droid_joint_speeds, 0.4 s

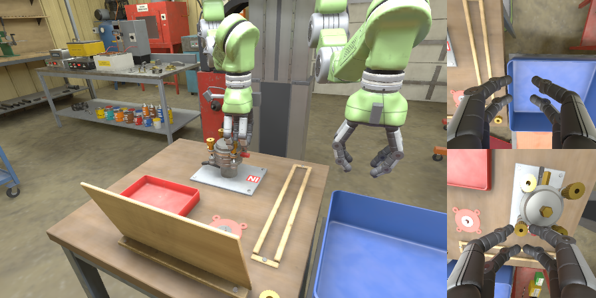R joints -35 -9 71 46 128 138 -27, 443 57 957, 0 0 -100, -99 -17 0, 24, tips 19 -20 147, 18 20 147, -18 9 142, -18 -9 143. L joints 19 -5 57 67 105 165 -5, 482 337 980, 0 0 -100, 0 100 0, 32, tips 18 24 146, 18 -24 146, -18 -24 146, -18 24 146. Torso joints 778. Base. Camera 975 296 1251, -78 -42 -47, -45 89 -5

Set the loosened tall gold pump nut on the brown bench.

[0.07, 0.24, -0.47, 0.35, -0.17, 0.24, 1.97, 0.81, 0.000, 0.000, 0.000, 0.000, 0.000, 0.000, 0.000, 0.024, 0.008, 0.000, -0.025, 0.008, 0.00, 0.00, 0.00, 0.00, 0.00, 0.00, 0.00, 0.75, 0.000, 0.000, 0.000, 0.000, 0.000, 0.000, 0.000, 0.000, 0.000, 0.000, 0.000, 0.000, 0.000, 0.000, 0.000, 0.000]
